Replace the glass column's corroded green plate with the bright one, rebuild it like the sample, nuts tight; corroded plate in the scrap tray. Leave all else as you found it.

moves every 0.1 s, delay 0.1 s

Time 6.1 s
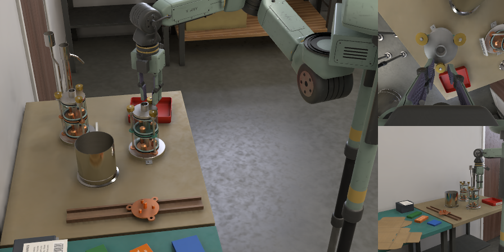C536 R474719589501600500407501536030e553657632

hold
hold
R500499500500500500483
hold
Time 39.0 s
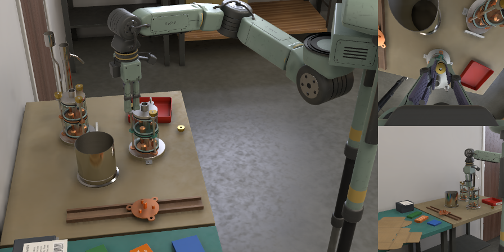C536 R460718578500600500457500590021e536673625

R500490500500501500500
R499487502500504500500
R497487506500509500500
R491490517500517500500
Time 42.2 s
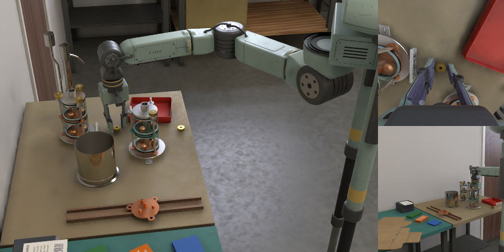C536 R445754605500600500594500535030e533689623

R501456499500497500500
R502449497500497500500
R504447495500496500500
R508448492500496499500
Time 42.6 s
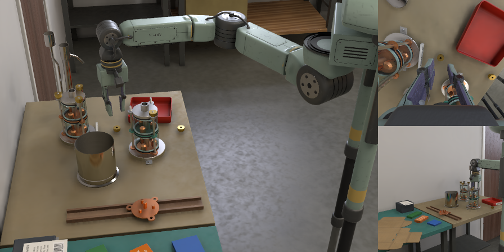C536 R445733604500600500592500539030e534677623

R512450488500496499500
R516460482500496500500
R521475477500497500500
R527488470500497499500
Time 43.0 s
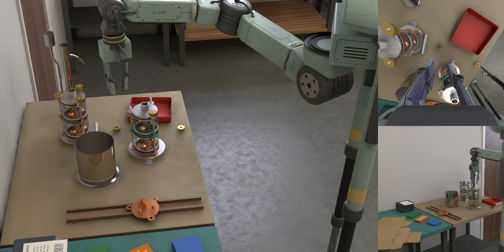C536 R450715599500600500590500544030e536669624

R532496465500497499500
R536499461499497500500e517488508
R537500460499497500500e516485506
R535503462500497499500
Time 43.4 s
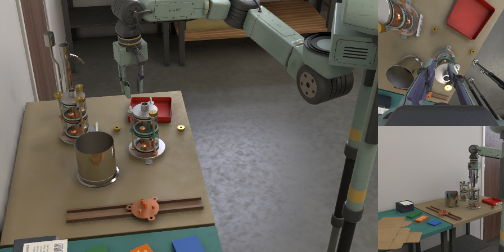C536 R464711585499600500588500548030e542665628

R528505468499497499500
R519510479499498499500
R510516489
R503519496
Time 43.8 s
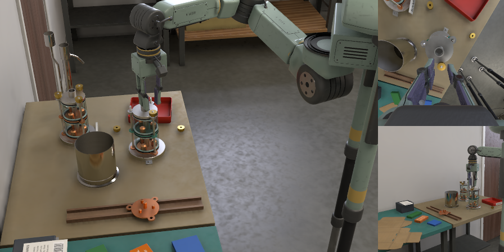C536 R477713572500600500586500552030e546663629

R500516499
R500510500
R500504500
hold
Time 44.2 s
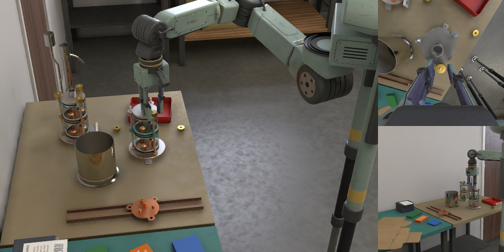C536 R477720571500600500586500552030e546666630

hold
R500500500500500500483
hold
hold
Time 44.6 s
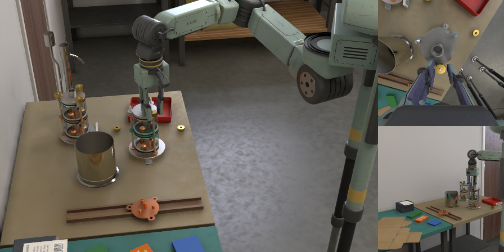C536 R477720571500600500586500552026e546666630

hold
hold
hold
hold
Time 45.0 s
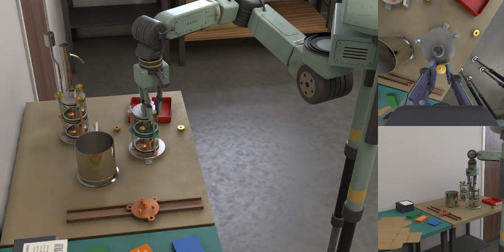C536 R477720571500600500586500552021e546666630

hold
hold
hold
R500500501500488500500
R500500501500476500490
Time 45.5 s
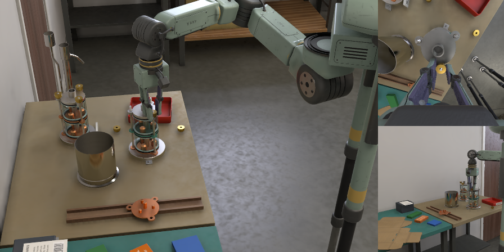C536 R477720571500600500586500552021e546666630

R500500501500464500500
R500500501500455500500
R500500501500451500500
R499500501500451500500
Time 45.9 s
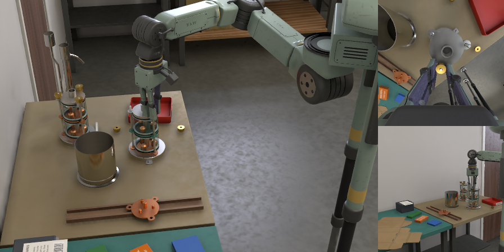C536 R477720571500600500550500587021e545669630

R499500501500450500500
R499500500500453500500
R499500500500460500500
R499500500500470500500
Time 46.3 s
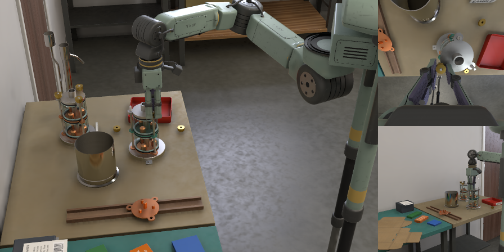C536 R477720571500600500472500596021e544674630

R499500500500481500500
R499500500500492500510
R499500500500497500505
hold
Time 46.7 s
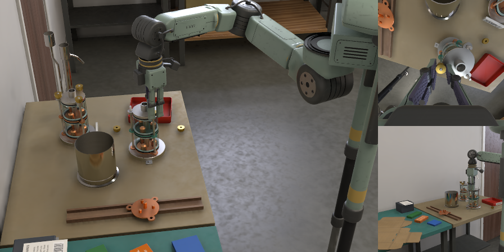C536 R477720571501600500450500587021e544675630

hold
R499500499
R494500494
R489500490
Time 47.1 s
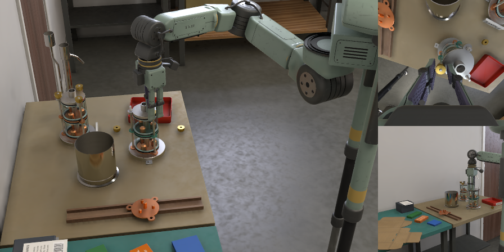C536 R477720571501600500450500586026e543674630

R488500493
R490500500
R503499507
R517499512
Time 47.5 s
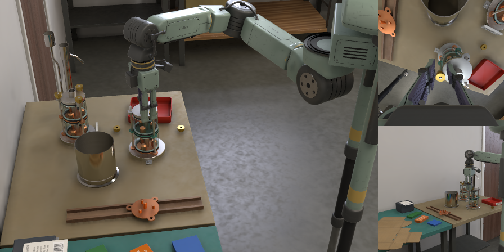C536 R472720569501600500450501586026e539674627

R524500515
R523500513
R513500504
R502500496
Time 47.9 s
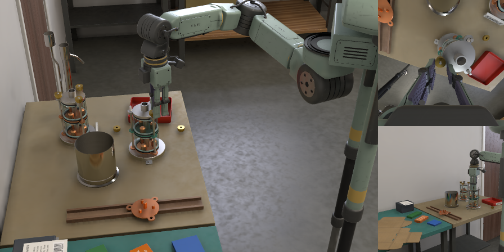C536 R481720574500600500450500586026e547675633

R492500490
R486500490500500500500
R484500489
R484500490
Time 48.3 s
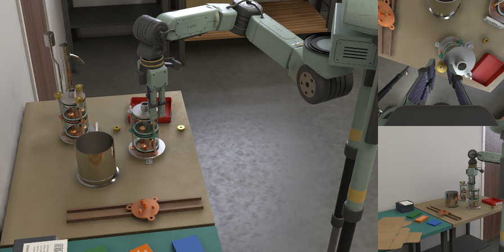C536 R477720571500600500450500587026e543674630

R485500494
R490500500
R503500507
R517500512
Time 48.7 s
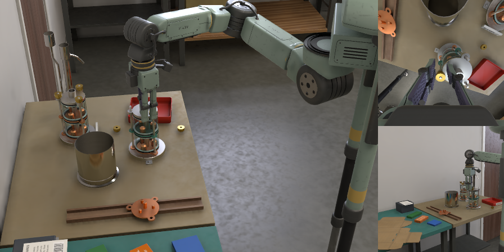C536 R472720569501600500450501586026e539674627

R524500515
R523500513
R513500504
R501500495
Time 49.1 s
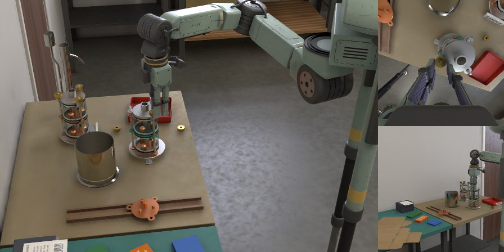C536 R481720574500600499450500586026e548675633

R492500490
R486500490
R484500490
R484500490
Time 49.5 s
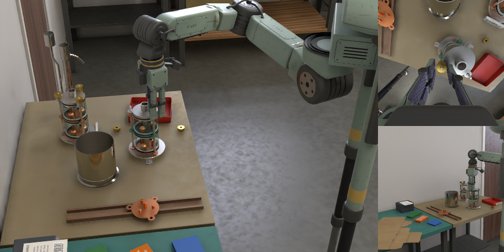C536 R476720570500600500450500587026e543674630

R486500494
R489500500
R503500507
R517500512
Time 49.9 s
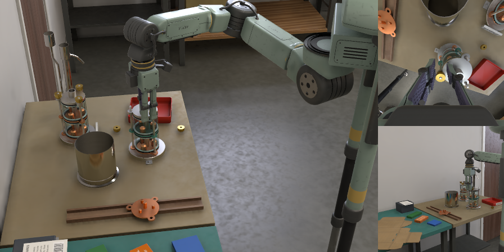C536 R473720569501600500450501586026e540674628

R524500515
R523500513
R513500504
R501500495
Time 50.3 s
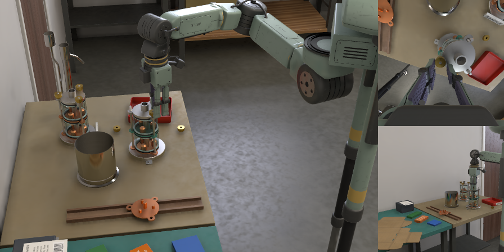C536 R481720574500600499450501586026e548675633

R492500490
R486500490
R484500489
R484500490
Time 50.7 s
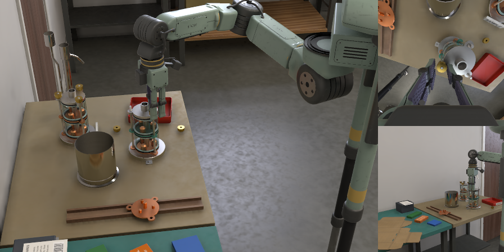C536 R477720571500600500450500587026e543674630

R485500494
R489500500
R503500507
R517500511
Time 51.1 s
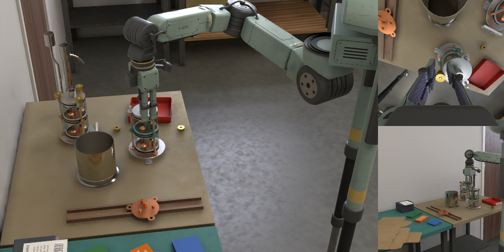C536 R472720569501600500450501586026e539674627

R524500515
R523500513
R513500504
R501500496
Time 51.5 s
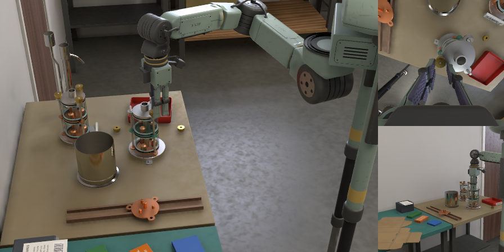C536 R481719574500600499450500586026e548674633

R491501491
R486501493
R489500496
hold
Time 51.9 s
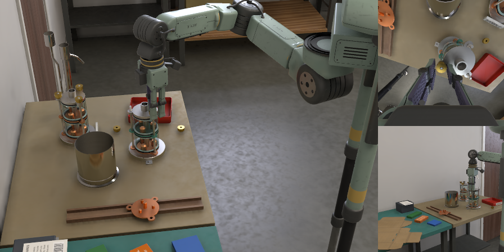C536 R477720571501600500450501586026e544674630

hold
hold
hold
R494500495500502500500
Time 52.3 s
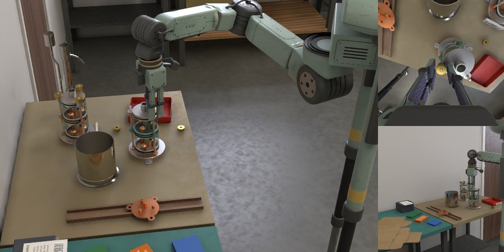C536 R477720571500600500450500586026e544674630

R488500491500503500500
R486500494500502500500
R490500500500501500500
R504500507
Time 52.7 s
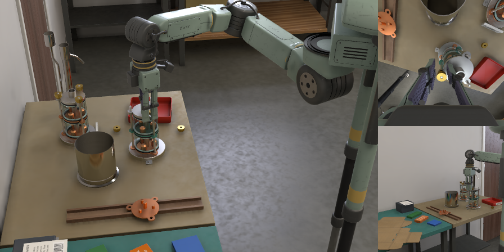C536 R472720569501600500453500588026e539673627

R518500511
R524500513
R523500513
R513500504
